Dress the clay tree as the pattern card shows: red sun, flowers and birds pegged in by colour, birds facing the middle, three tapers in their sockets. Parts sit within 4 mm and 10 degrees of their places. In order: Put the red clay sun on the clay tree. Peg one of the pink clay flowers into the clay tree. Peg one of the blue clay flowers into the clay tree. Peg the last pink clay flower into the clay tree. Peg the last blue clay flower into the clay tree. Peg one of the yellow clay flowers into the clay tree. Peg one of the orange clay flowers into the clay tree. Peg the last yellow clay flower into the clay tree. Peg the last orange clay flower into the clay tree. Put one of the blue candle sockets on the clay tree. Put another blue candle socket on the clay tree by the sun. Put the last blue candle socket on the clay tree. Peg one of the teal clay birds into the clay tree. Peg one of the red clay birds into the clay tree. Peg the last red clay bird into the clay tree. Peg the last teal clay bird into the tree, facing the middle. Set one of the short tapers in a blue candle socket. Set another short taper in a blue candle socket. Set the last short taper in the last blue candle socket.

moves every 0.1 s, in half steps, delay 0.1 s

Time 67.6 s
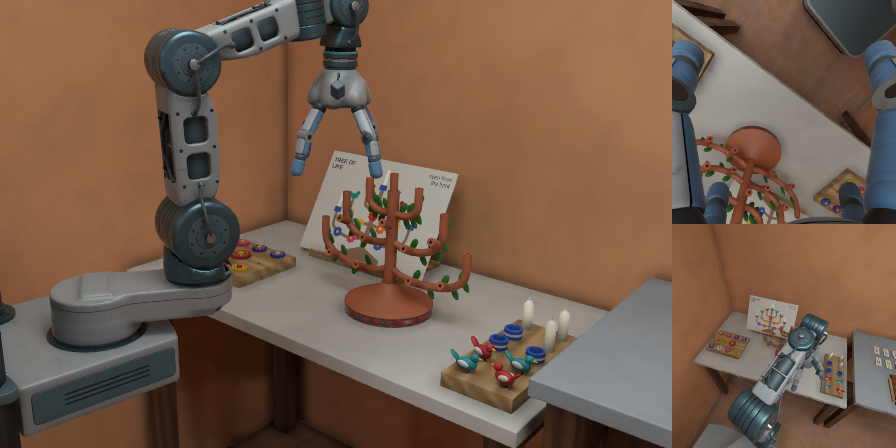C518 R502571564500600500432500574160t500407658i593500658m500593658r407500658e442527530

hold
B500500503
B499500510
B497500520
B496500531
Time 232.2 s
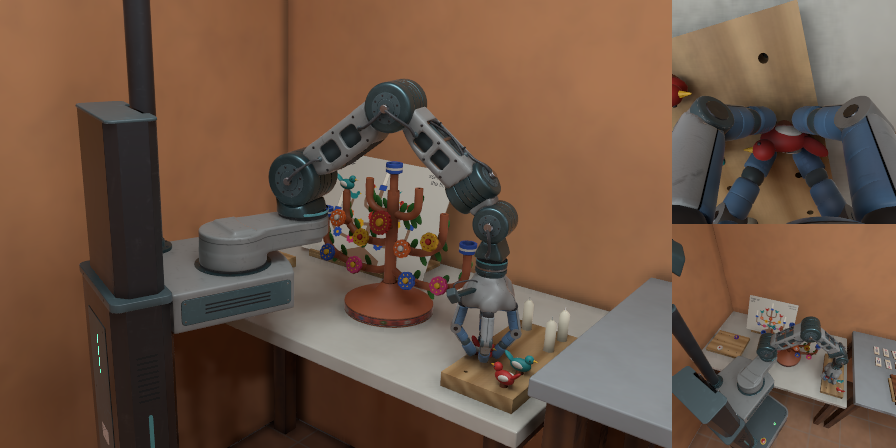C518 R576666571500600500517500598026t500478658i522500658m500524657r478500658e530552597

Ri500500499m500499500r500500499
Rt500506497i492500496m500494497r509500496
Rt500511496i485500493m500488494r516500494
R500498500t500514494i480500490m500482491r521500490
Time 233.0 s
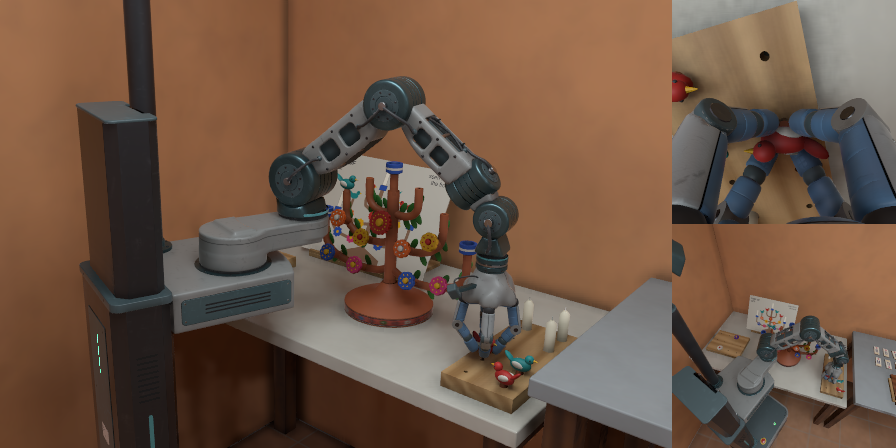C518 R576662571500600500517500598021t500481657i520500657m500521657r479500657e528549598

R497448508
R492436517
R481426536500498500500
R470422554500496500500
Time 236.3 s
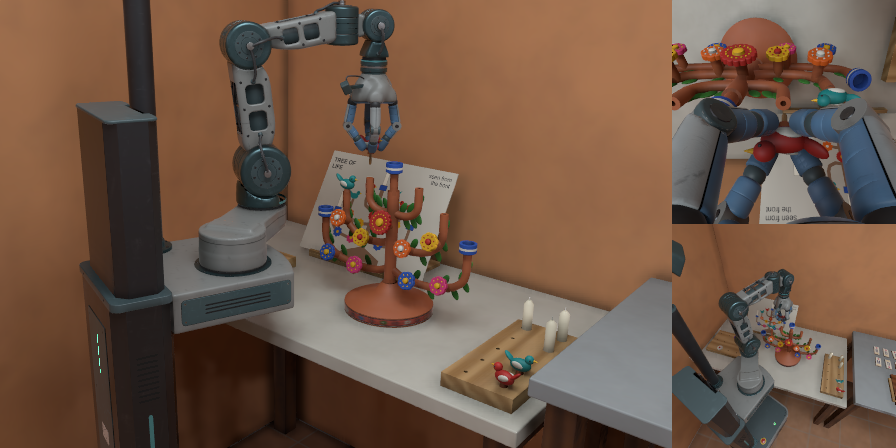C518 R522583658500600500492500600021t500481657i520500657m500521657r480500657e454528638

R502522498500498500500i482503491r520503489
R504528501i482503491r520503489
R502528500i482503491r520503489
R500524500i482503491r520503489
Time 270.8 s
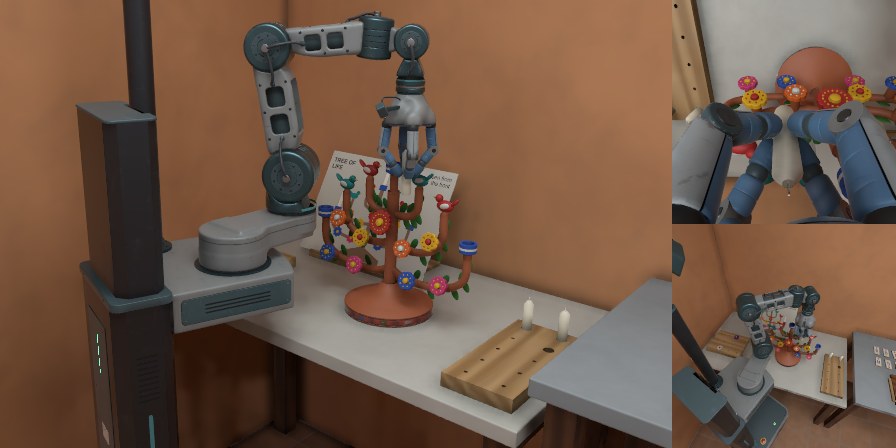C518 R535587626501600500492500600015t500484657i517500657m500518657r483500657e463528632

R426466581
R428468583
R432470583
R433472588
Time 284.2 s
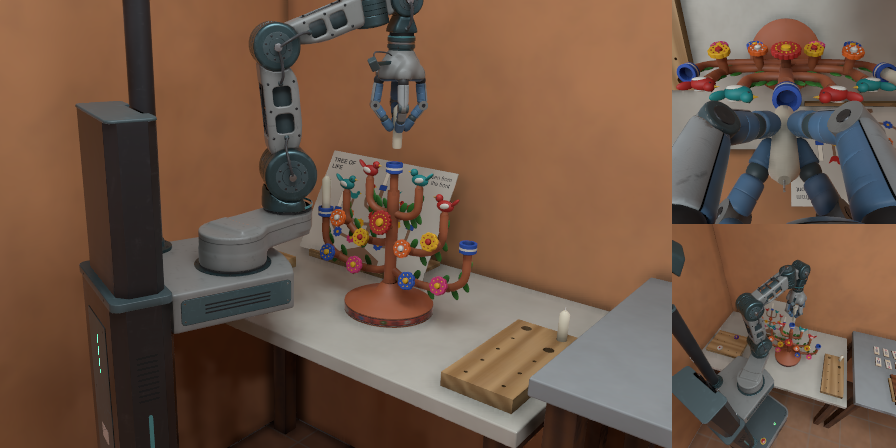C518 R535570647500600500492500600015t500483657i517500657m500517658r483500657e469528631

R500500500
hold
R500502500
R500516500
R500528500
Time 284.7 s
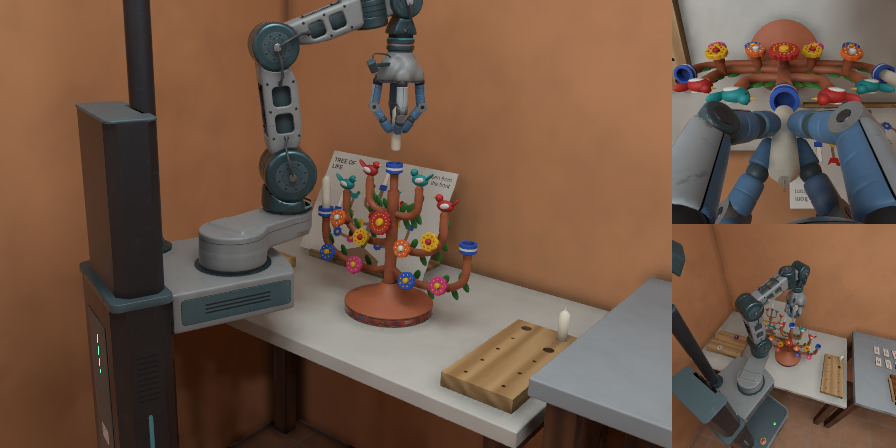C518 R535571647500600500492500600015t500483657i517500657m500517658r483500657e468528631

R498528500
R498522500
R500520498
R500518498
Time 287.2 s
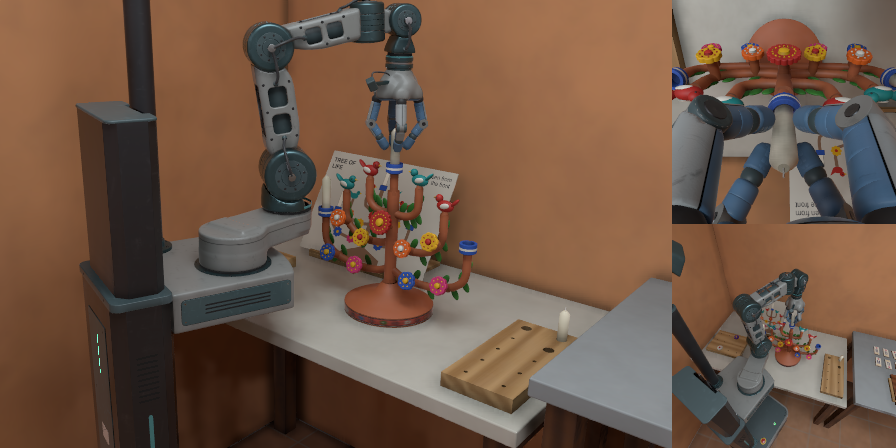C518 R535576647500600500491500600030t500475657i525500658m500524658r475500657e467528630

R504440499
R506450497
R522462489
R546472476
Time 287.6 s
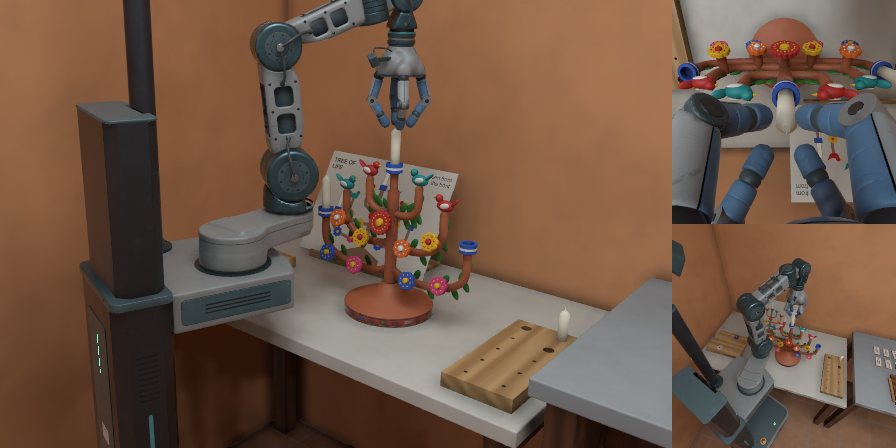C518 R536566647500600501492499600034t500474657i526500658m500526658r474500657e470527630

R568486463
R581504453
R586522449
R586538449
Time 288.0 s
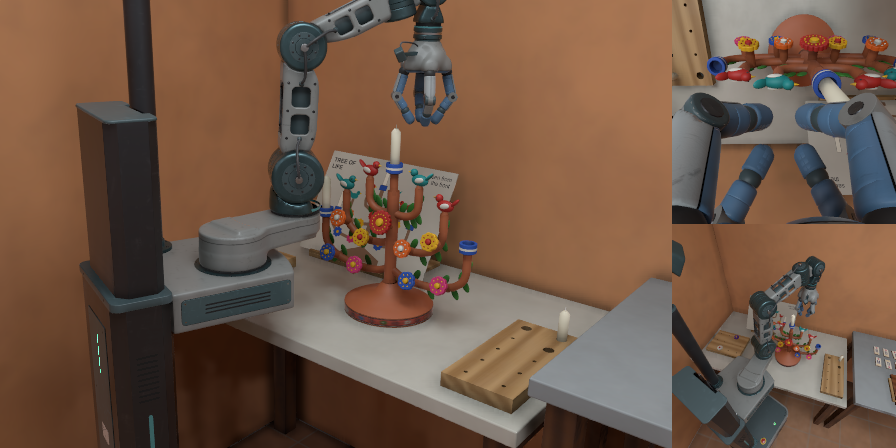C518 R551564638500600501492499600034t500474657i526500658m500527658r474500657e483527629

R582548451e560508492
R577556454
R571562455
R569568455
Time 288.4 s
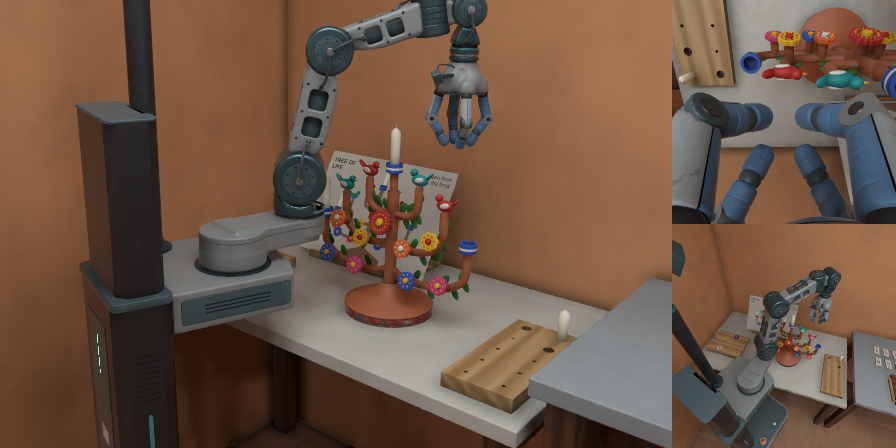C518 R570576627499600501492499600034t500474657i526500658m500527658r473500657e500529625

R569570457
R568572461e563530513
R566574463e568552532
R560580464e567568524
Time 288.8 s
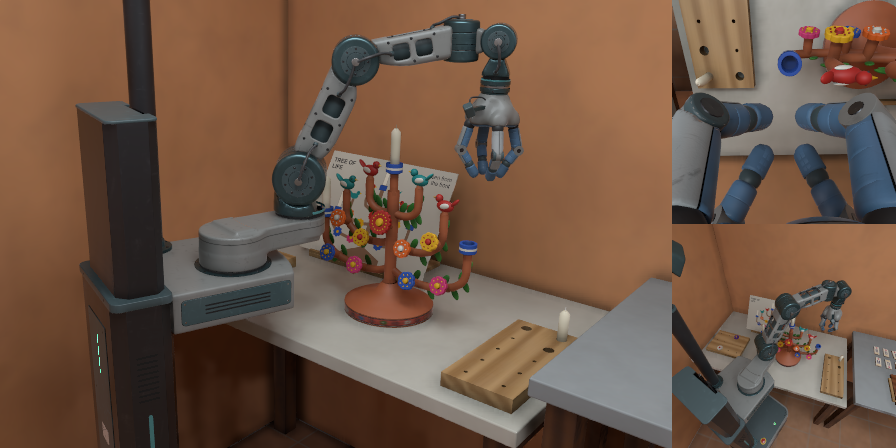C518 R584591618499600501492499600034t500474657i526500658m500527658r473500657e515537627

R558584460
R560582458
R560580464
R559580466
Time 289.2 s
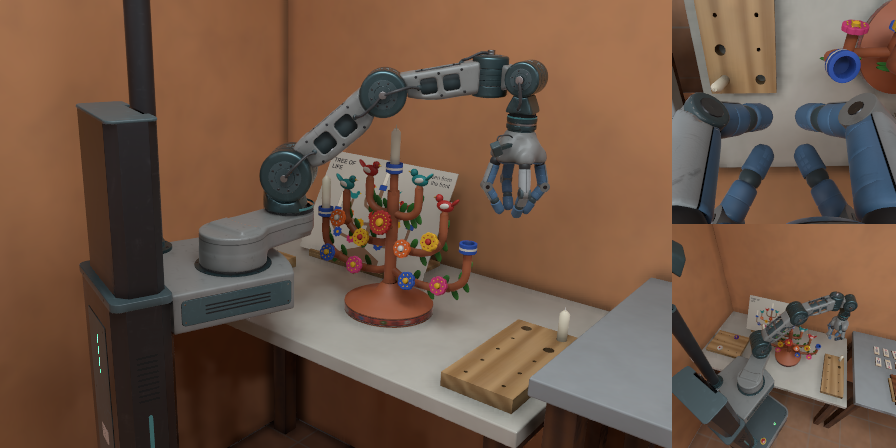C518 R597609609499600501492499600034t500474657i526500658m500527658r473500657e529553625

R560582464
R560582464
R559580466
R559580466
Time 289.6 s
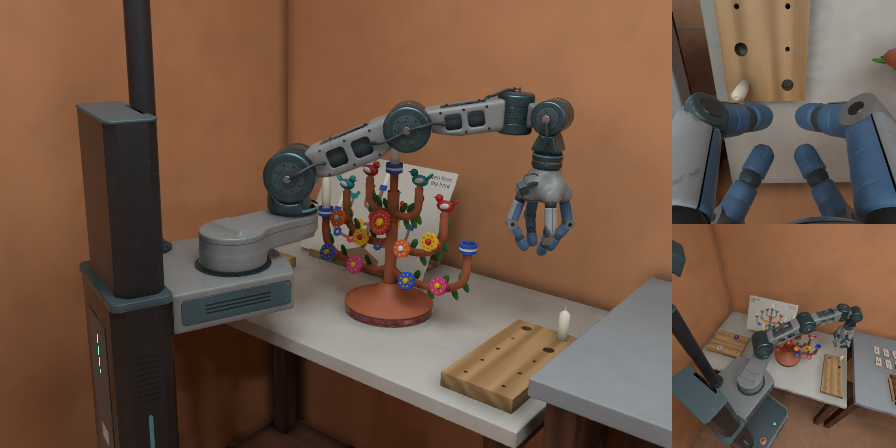C518 R608624602499600501492499600034t500474657i526500658m500527658r473500657e539566621

R559582468
R554580471
R543572480
R526558487
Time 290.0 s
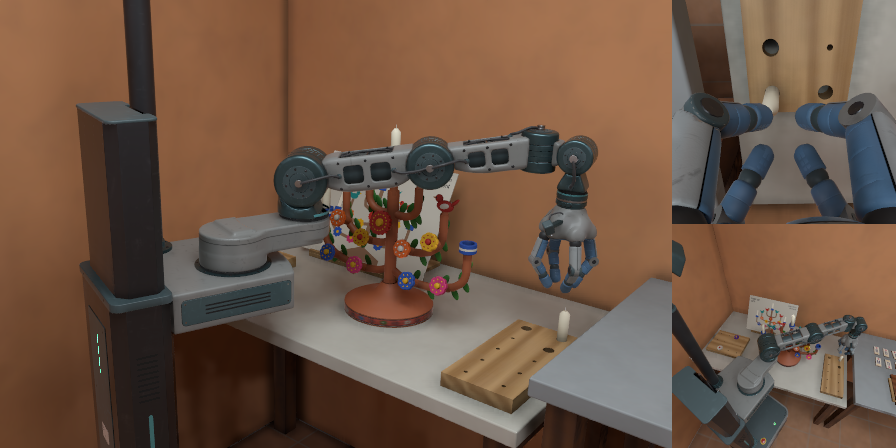C518 R619641596499600500492500600034t500474657i526500658m500527658r473500657e550583612

R513536496
R506514499
R502504500
R500500500
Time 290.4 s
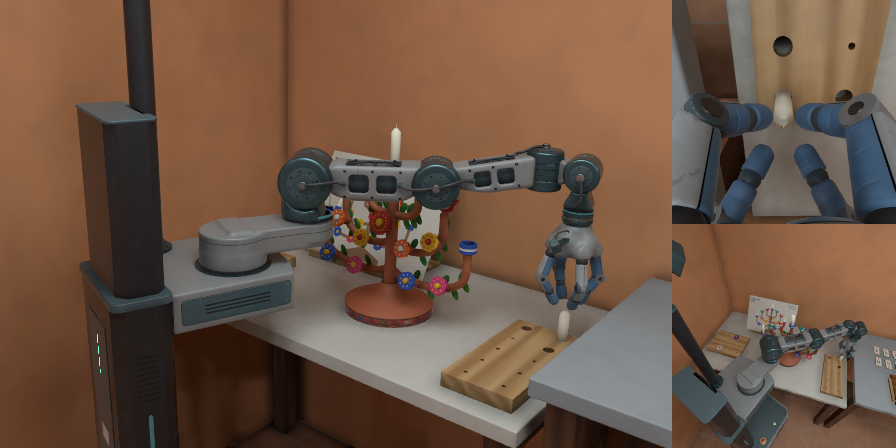C518 R622648594500600501492499600034t500474657i526500658m500527658r473500657e553593609

hold
R500510500
R500532500
R500544500
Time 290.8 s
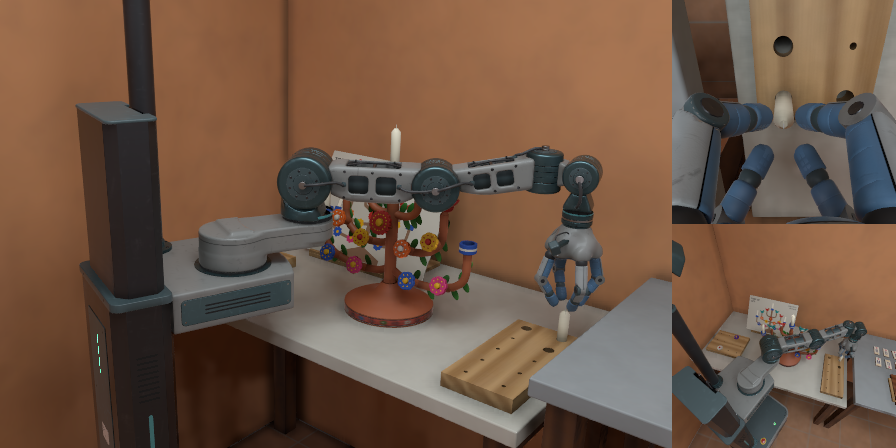C518 R622649595500600501492499600034t500474657i526500658m500527658r473500657e553594609

R500544500498500500500
R500538500
R500536500
R500536500
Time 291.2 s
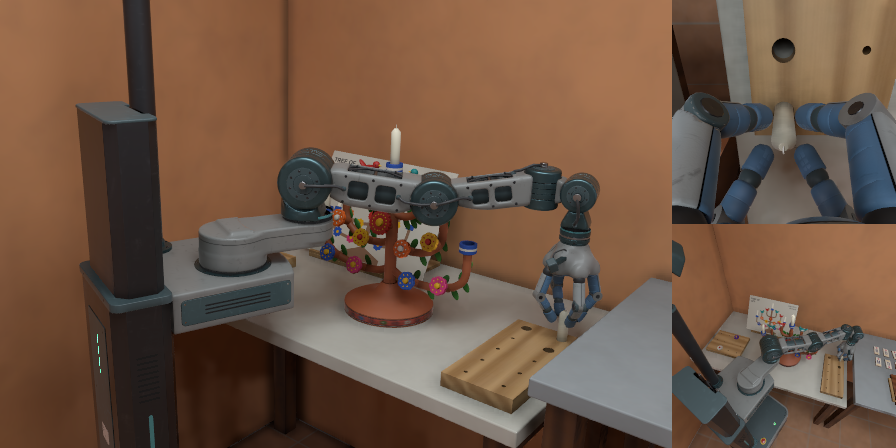C518 R622659595500600500492500600034t500474657i526500658m500527658r473500657e553601609

R500534500e488480486
R500526500e491470491
R500514500502500498500e497488494
R500510502
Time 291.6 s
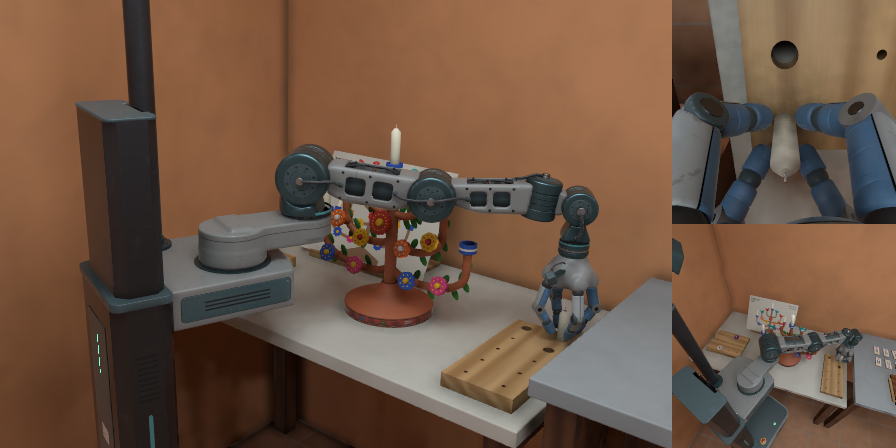C518 R622666595500600500492500600034t500474657i526500658m500527658r473500657e551599608

hold
R498500498
Rt500505500i495500500m500494500r505500500
hold
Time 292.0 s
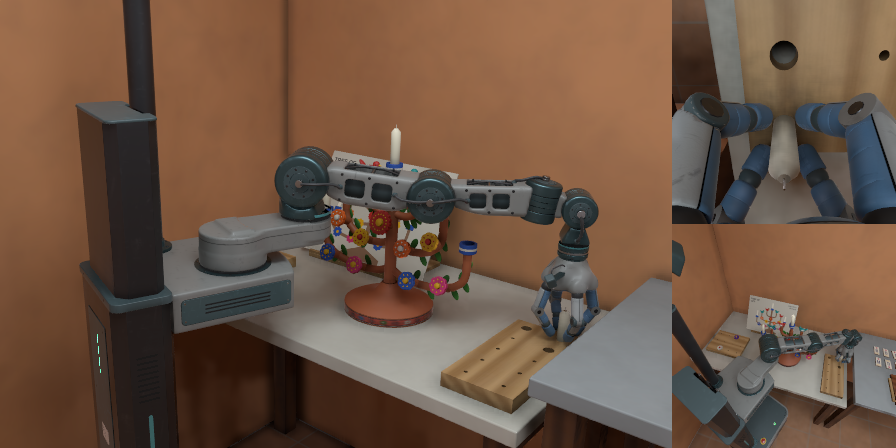C518 R622666594500600500492500600034t500474657i526500658m500526658r474500657e551599608

Rt500505500i495500500m500494500
Rt500505500i495500500m500494500r505500500
Rt500505500i495500500m500494500r505500500
Rt500505500i495500500m500494500r505500500
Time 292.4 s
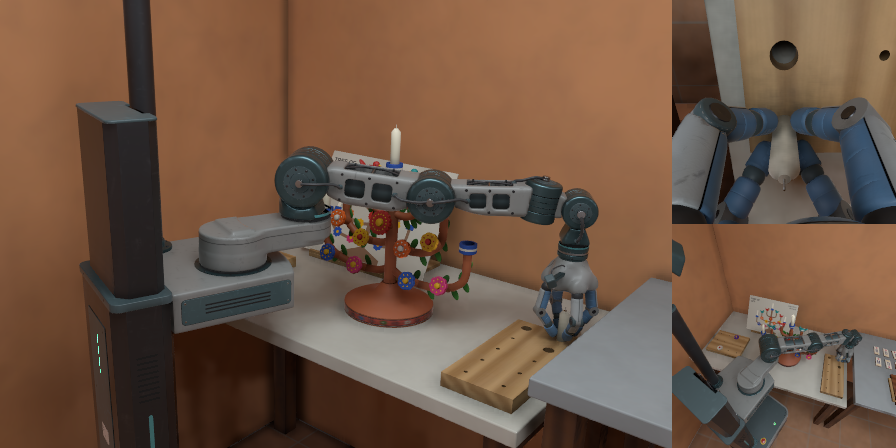C518 R622666595500600500492500600019t500481658i520500658m500519658r480500657e551599608

Rt500500499i497500500m500499499r505500500
Rt500502499i497500499m500496498r501500499
Rt500507497i490500495m500489495r508500496
Rt500511495i484500491m500482491r514500492
Rt500513493i481500489m500479489r518500490
Rt500512494
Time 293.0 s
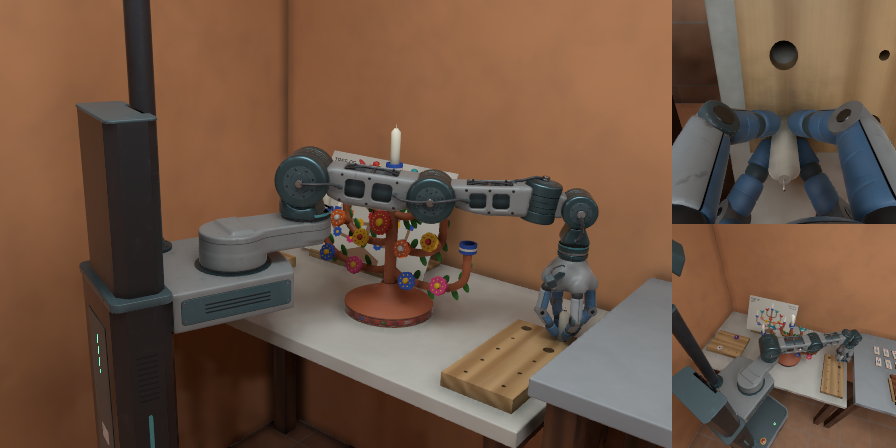C518 R622666595500600500492500600016t500482657i518500658m500517658r483500657e551599608

Rr517500491
hold
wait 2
Re502476500
Re504454501
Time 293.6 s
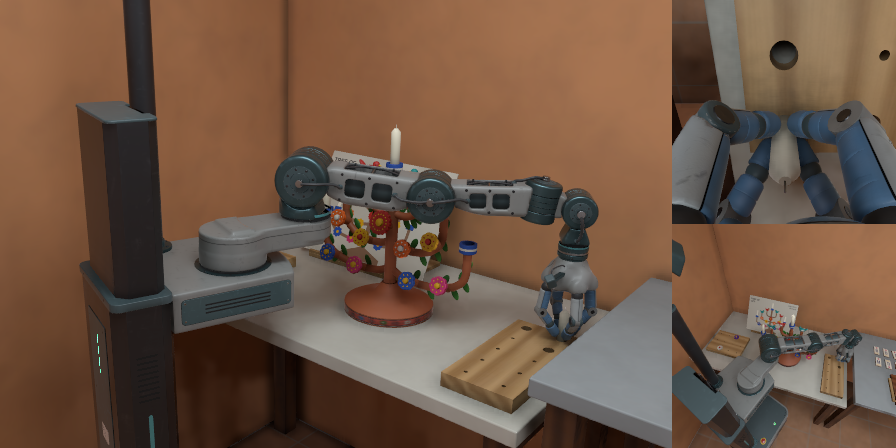C518 R622666595500600500492500600015t500483657i517500657m500517658r483500657e551597608

hold
hold
Re508436489
Re508420485
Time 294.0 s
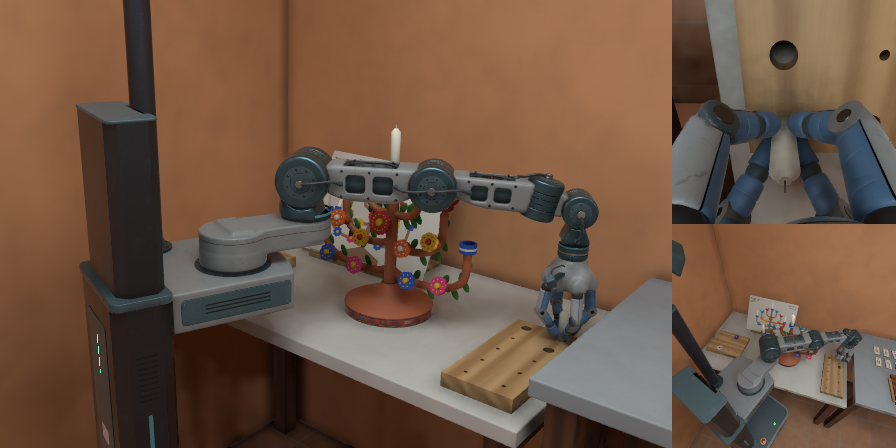C518 R622666595500600500492500600015t500483657i517500657m500517658r483500657e552593608

Re506444485
hold
hold
hold
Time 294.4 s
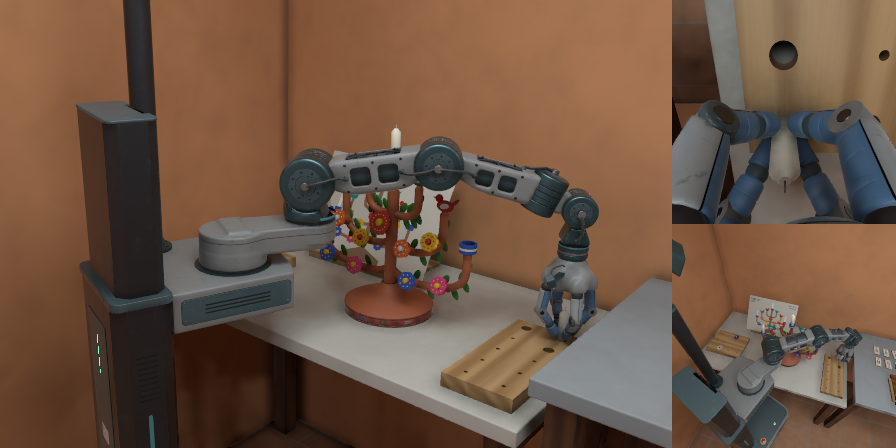C518 R622666595500600500492500600015t500483657i517500657m500517658r483500657e553581605

hold
R500484500
R500470500
R500462500
R498462500
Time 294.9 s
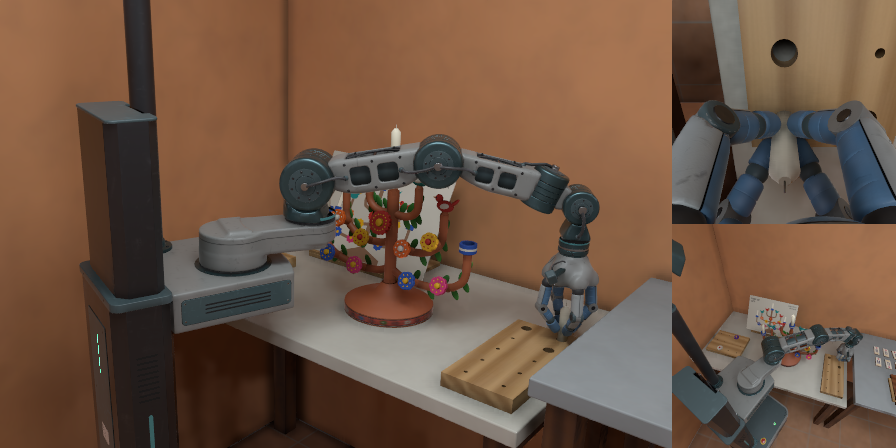C518 R622662595500600500492500600015t500483657i517500657m500517658r483500657e553579605

R498458500
R492452503
R481436507
R468420514
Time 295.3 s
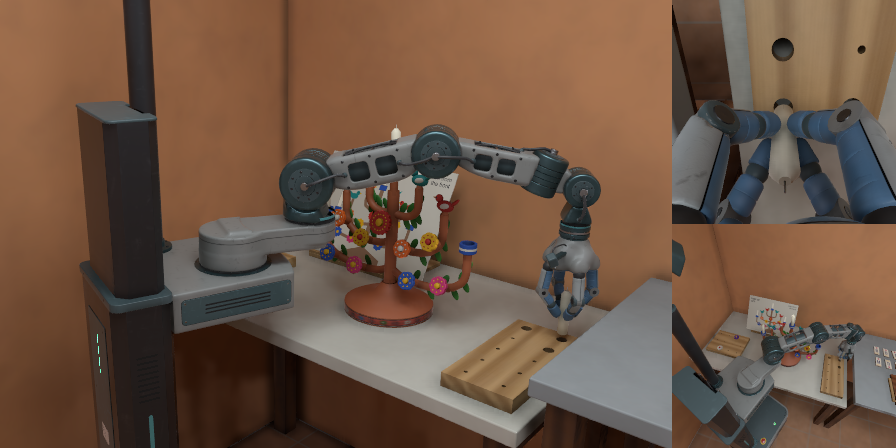C518 R621652595500600500492500600015t500483657i517500657m500517658r483500657e550571606

R455410520
R451410521
R448410523
R446412525
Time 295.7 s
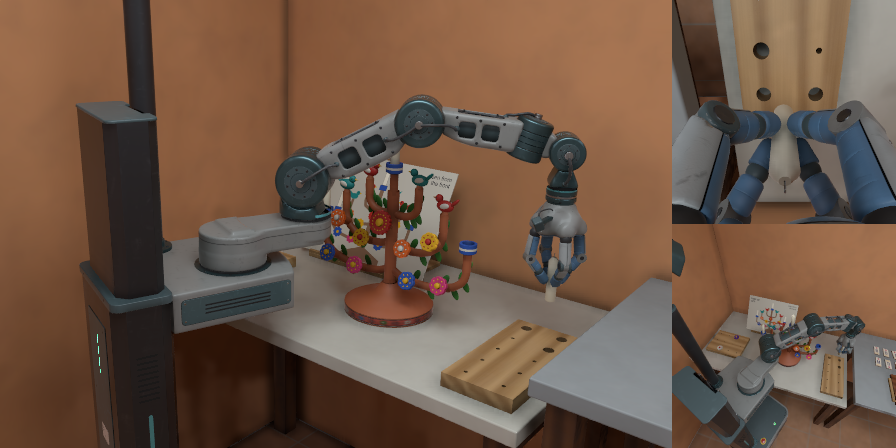C518 R612633599501600500492500600015t500483657i517500657m500517658r483500657e539556612

R444412527
R442414528
R439418530e444458528
R437422530
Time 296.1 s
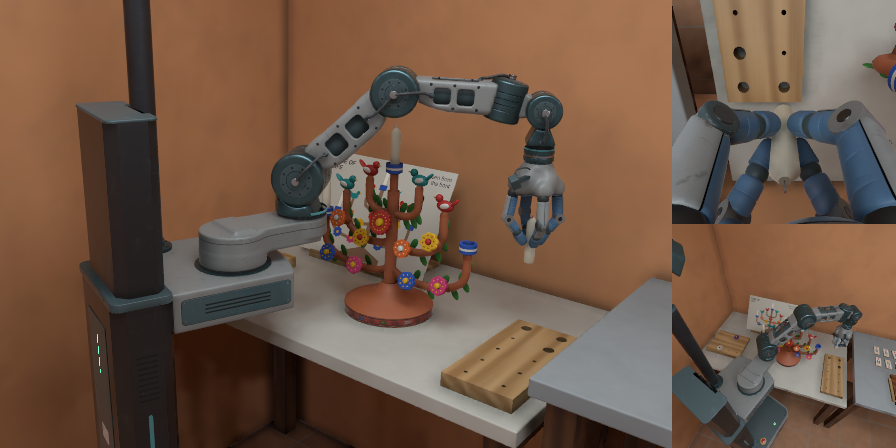C518 R601617604501600500492500600015t500483657i517500657m500517658r483500657e530546616

R429430532
R421442531
R419470529
R424500526
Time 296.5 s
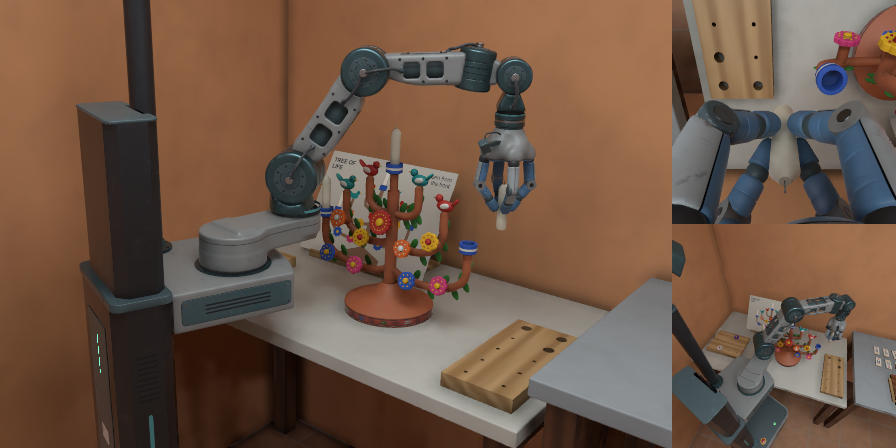C518 R586602611501600500492500600015t500483657i517500657m500517658r483500657e514537623

R443520516
R466526509
R486520502
hold
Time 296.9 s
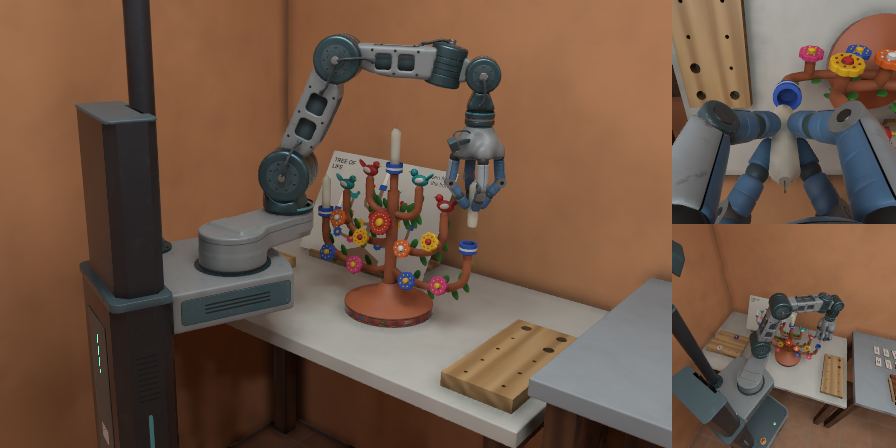C518 R573605615501600500492500600015t500483657i517500657m500517658r483500657e502533627

R500500500
hold
hold
hold
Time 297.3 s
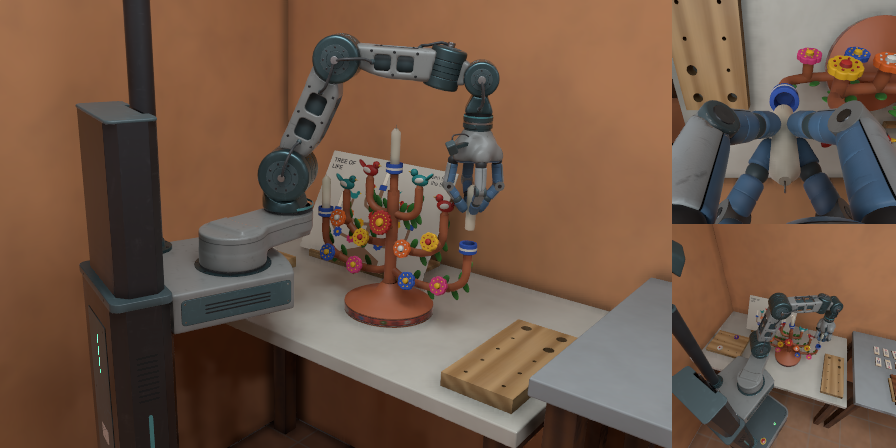C518 R573605615500600500492500600015t500483657i517500657m500517658r483500657e503533627

R500514502
R500528502
R502530502
R500524502
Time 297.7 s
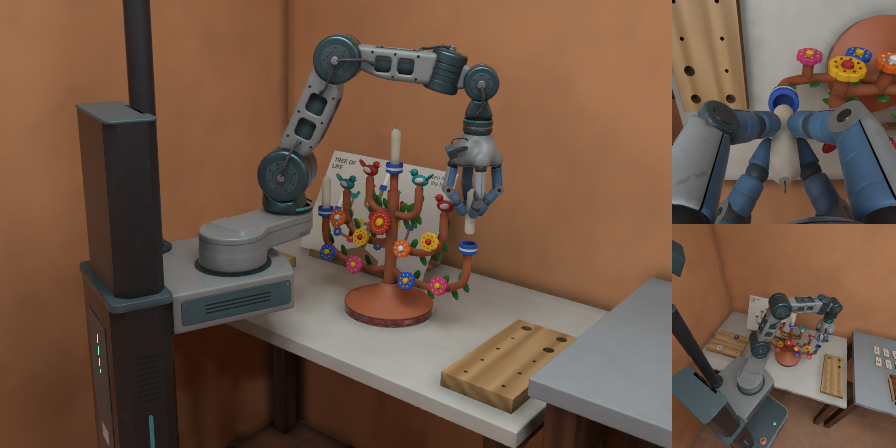C518 R573608615500600500492500600015t500483657i517500657m500517658r483500657e503533627

R500520502
R500518500
R500518500
R500520500
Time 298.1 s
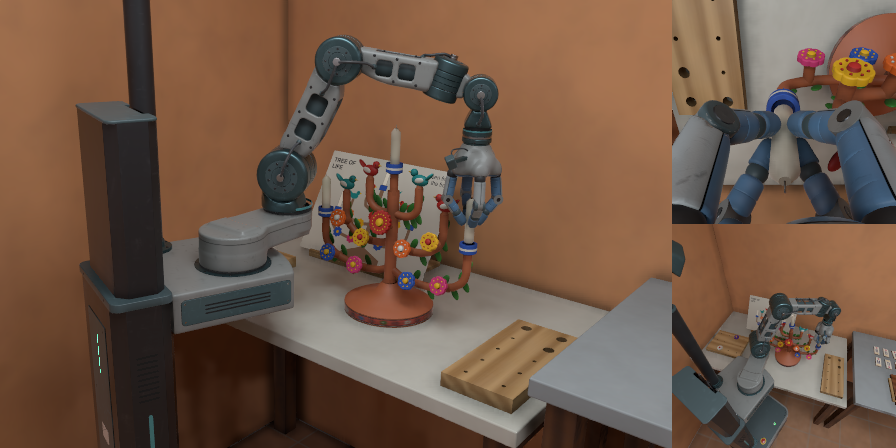C518 R573613615500600500492500600015t500483657i517500657m500517658r483500657e504534628

R500518500
R500514498
R500510498
R500506500
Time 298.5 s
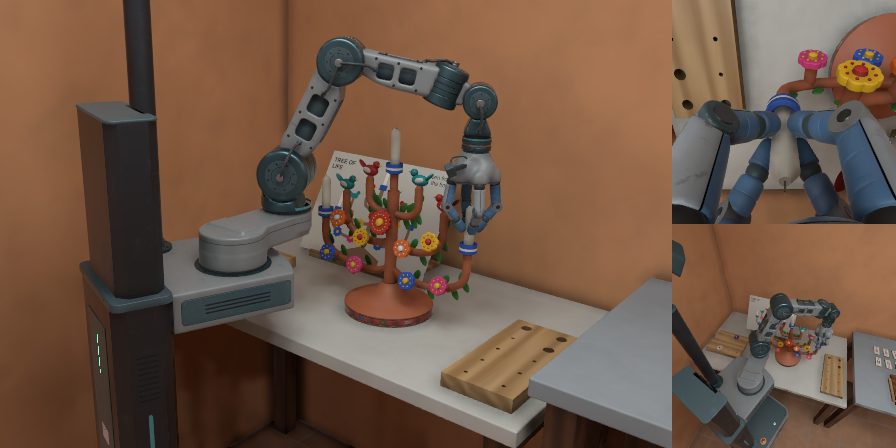C518 R573617615500600500492500600015t500483657i517500657m500517658r483500657e504534627

hold
hold
hold
Rt500506498i491500496m500489495r509500496
Rt500500501i501500500m500501500r499500500
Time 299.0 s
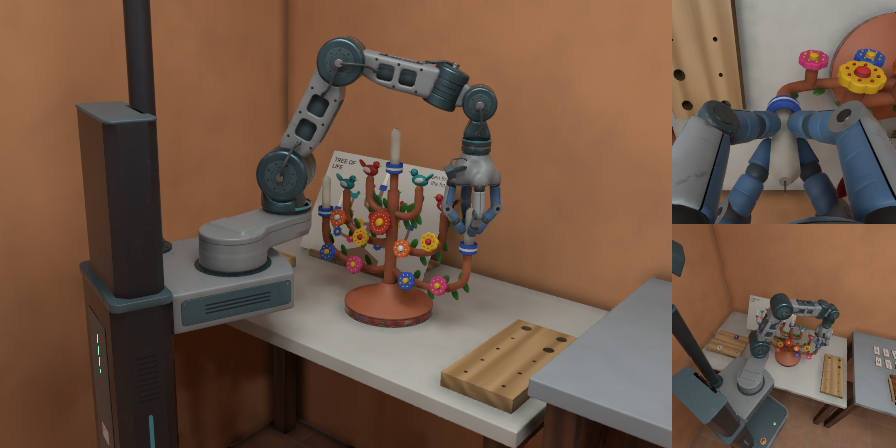C518 R573617615500600500492500600015t500483657i517500657m500517658r483500657e505534627

Rt500498500i502500500m500502500r498500500
R500502500t500496500i504500500m500504500r496500500
Rt500497499
hold
Rm500503500
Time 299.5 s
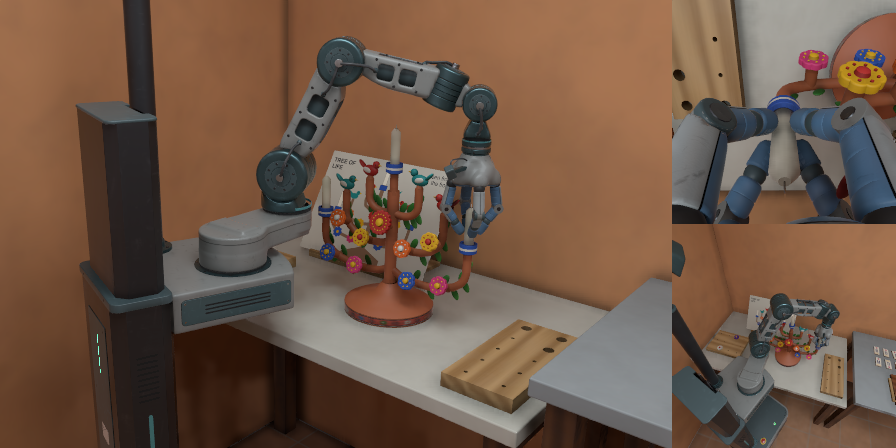C518 R573618615500600500492500600023t500479657i521500657m500521658r479500657e505534627

hold
R500488500t500497500i503500500m500504499r497500500
R500470500
R500450500t500488501i512500500m500511500r488500501
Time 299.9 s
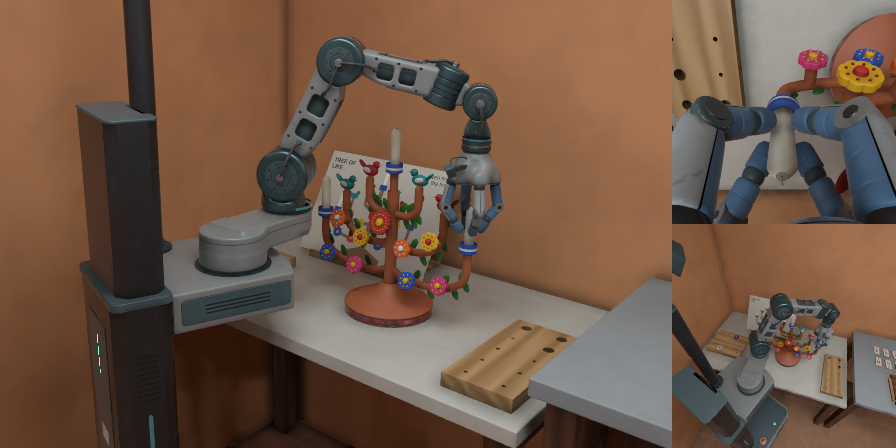C518 R573615615500600500492500600029t500476657i524500658m500524657r477500657e504534628

R500436500m500510500r489500500
R497432495
R491434489t500497500
R478442473r498500500
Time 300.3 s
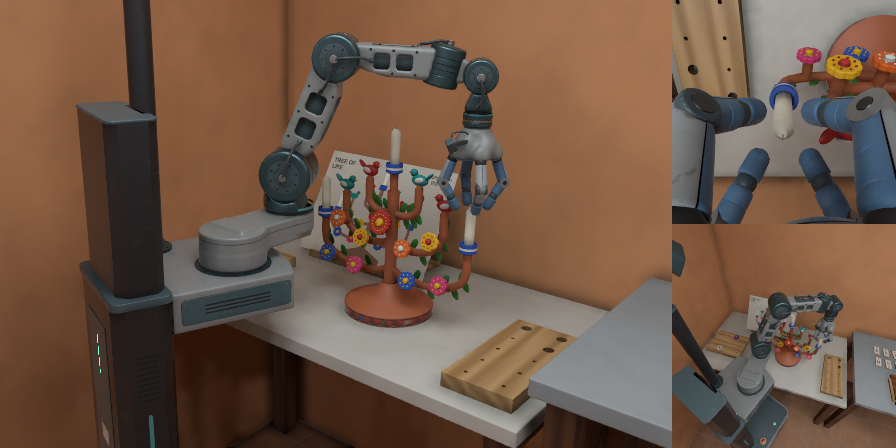C518 R573602615500600500492500600048t500466658i534500658m500533658r467500657e502532627

R459452450
R447466434
R441480431
R450492439
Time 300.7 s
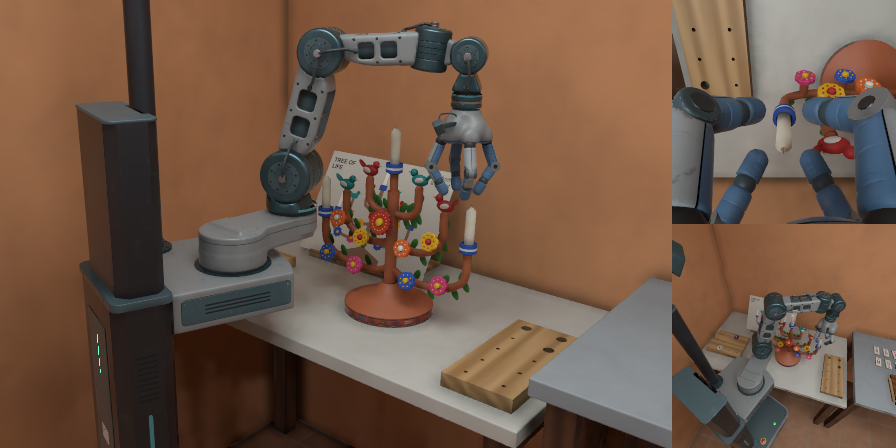C518 R562593602501600500492500600049t500466658i534500658m500534658r466500657e493529625

R462496454
R478496473
R491498489
hold
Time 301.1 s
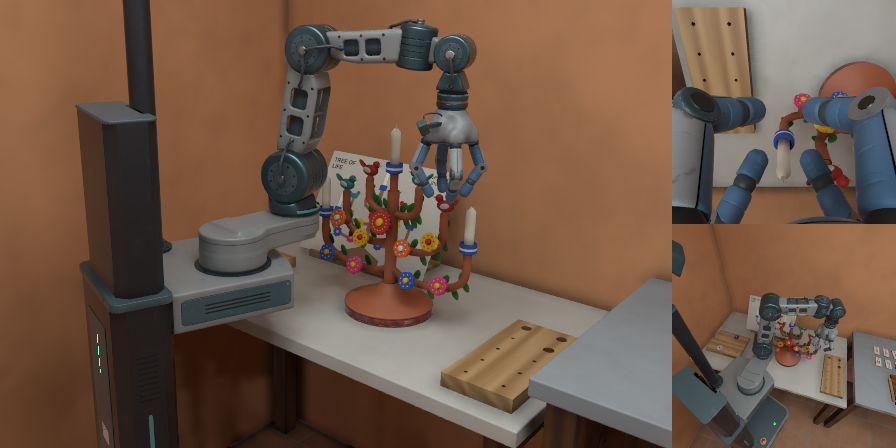C518 R556592595500600500492500600049t500466658i534500658m500534658r466500657e490528624

hold
hold
hold
hold
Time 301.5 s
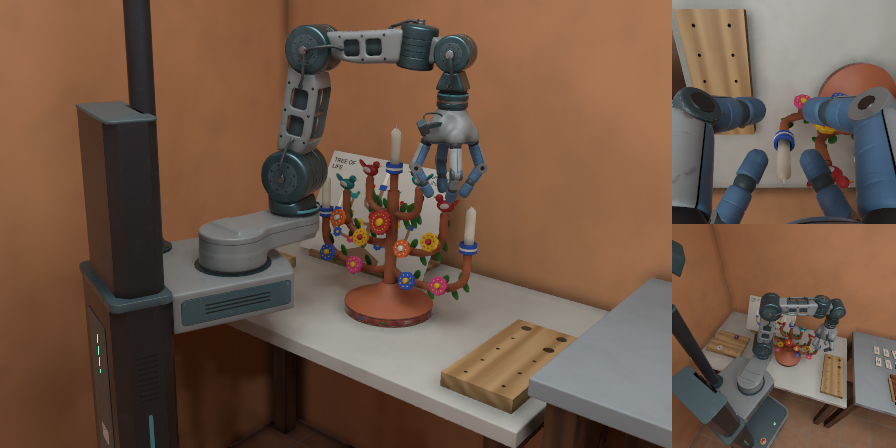C518 R556592595500600500492500600049t500466658i534500658m500534658r466500657e490528624

hold
hold
hold
hold
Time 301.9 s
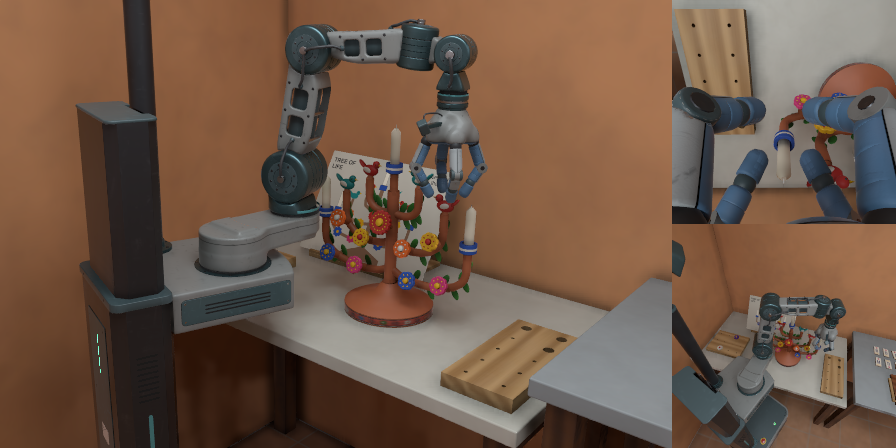C518 R556592595500600500492500600049t500466658i534500658m500534658r466500657e490528624

hold
hold
hold
hold
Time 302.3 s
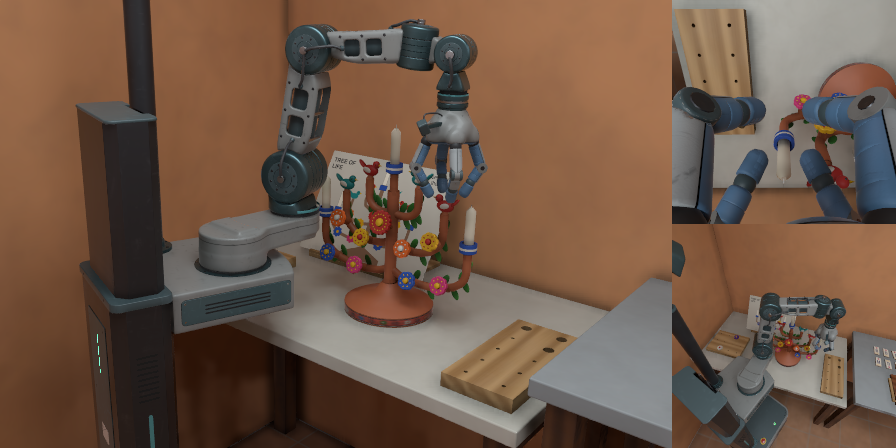C518 R556592595500600500492500600049t500466658i534500658m500534658r466500657e490528624

done
